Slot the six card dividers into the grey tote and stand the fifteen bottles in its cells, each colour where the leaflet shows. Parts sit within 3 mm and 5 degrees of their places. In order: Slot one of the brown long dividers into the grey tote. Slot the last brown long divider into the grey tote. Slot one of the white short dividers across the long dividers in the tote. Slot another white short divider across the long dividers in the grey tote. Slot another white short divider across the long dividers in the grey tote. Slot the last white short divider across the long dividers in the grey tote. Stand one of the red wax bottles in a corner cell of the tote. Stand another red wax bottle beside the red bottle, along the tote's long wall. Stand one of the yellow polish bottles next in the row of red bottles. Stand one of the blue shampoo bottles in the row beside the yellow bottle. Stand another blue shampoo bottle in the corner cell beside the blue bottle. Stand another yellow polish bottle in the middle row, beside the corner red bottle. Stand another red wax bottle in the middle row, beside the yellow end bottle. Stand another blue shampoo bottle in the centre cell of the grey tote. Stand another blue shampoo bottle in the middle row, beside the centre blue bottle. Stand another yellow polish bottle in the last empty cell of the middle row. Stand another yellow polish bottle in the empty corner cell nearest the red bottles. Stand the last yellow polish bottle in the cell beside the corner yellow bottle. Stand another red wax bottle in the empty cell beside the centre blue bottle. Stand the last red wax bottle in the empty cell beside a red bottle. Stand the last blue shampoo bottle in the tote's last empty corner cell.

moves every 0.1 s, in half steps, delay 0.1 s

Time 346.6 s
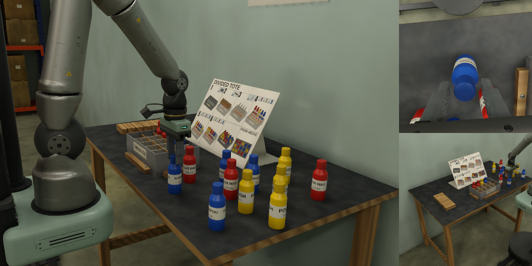C517 R481596498500600500448500585042e431471461

R502500499500500500460
R500500500500500500460
R500500500500500500462
hold
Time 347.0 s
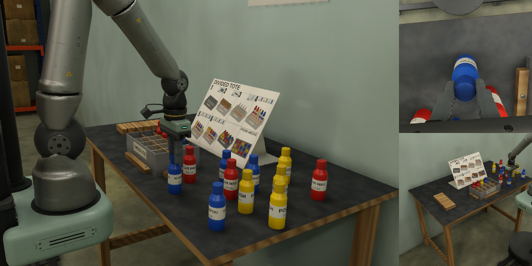C517 R481596498500600500448500585026e431471461

R500496500
R500480500
R501458502
R502432503
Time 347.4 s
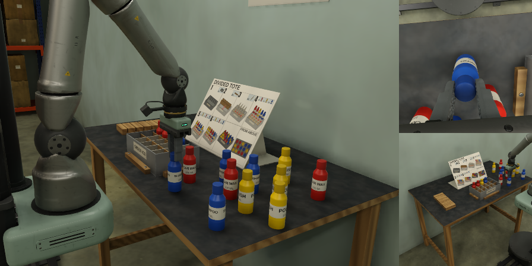C517 R481593498500600500448500585026e430471460

R503410508
R505402516
R509404525
R513412539
